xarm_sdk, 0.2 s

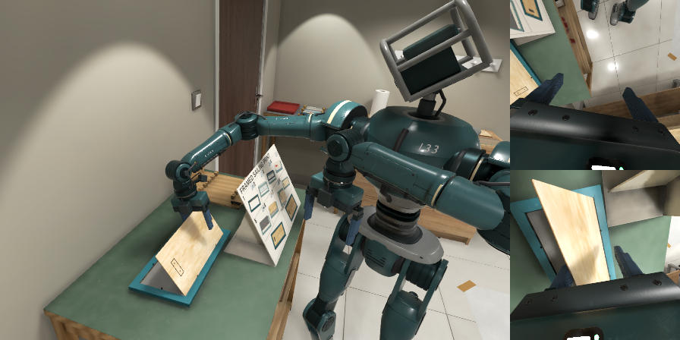R 452 -434 117, -21 18 -96, -51 82 26, 68. L 351 -31 310, 0 0 -100, 0 100 0, 110. Base. Camera 891 263 744, -62 -64 -45, -74 67 6
right.set_servo_cartesian([451.9, -434.2, 117.0, 164.6, -4.9, -147.0])
right.set_gripper_position(524)
left.set_servo_cartesian([351.1, -30.6, 309.6, -180.0, 0.0, -180.0])
left.set_gripper_position(850)
base.move(0.0, 0.0, 0.0)

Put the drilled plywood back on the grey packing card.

right.set_servo_cartesian([455.1, -440.0, 110.7, 166.5, -5.2, -147.2])
right.set_gripper_position(799)
left.set_servo_cartesian([350.9, -30.6, 309.6, -180.0, 0.0, -180.0])
